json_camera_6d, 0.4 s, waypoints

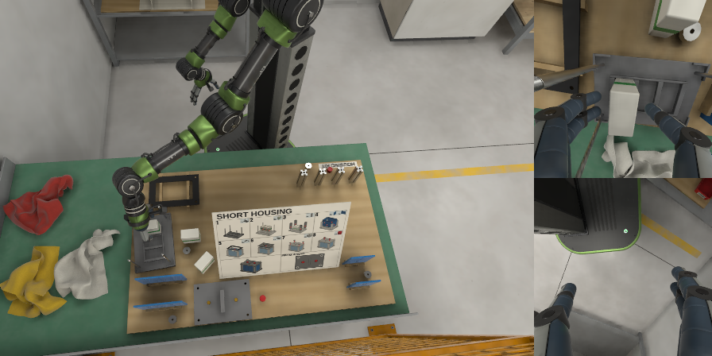R -306 -419 1704, -7 41 91, -76 57 -31, 126, tips 0 -75 146, 12 74 147, -12 74 147. L -402 164 1164, -6 39 92, 19 91 -38, 60, tips 0 39 146, 12 -38 146, -12 -37 146. Base. Camera 2075, 7 -41 -91
{"right": {"position": [-0.306, -0.419, 1.704], "rotation": [0.645, 0.713, -0.275, -0.761, 0.569, -0.312], "gripper": 0.126, "thumb": [0.000, -0.075, 0.146], "index": [0.012, 0.074, 0.147], "middle": [-0.012, 0.074, 0.147]}, "left": {"position": [-0.402, 0.164, 1.164], "rotation": [0.980, -0.149, 0.132, 0.189, 0.907, -0.376], "gripper": 0.060, "thumb": [0.000, 0.039, 0.146], "index": [0.012, -0.038, 0.146], "middle": [-0.012, -0.037, 0.146]}, "base": [0.000, 0.000, 0.000]}

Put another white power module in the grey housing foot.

{"right": {"position": [-0.306, -0.419, 1.704], "rotation": [0.645, 0.713, -0.274, -0.761, 0.569, -0.312], "gripper": 0.126, "thumb": [0.000, -0.075, 0.146], "index": [0.012, 0.074, 0.147], "middle": [-0.012, 0.074, 0.147]}, "left": {"position": [-0.385, 0.126, 1.066], "rotation": [0.980, -0.149, 0.133, 0.189, 0.907, -0.377], "gripper": 0.060, "thumb": [0.000, 0.039, 0.146], "index": [0.012, -0.038, 0.146], "middle": [-0.012, -0.038, 0.147]}, "base": [0.000, 0.000, 0.000]}
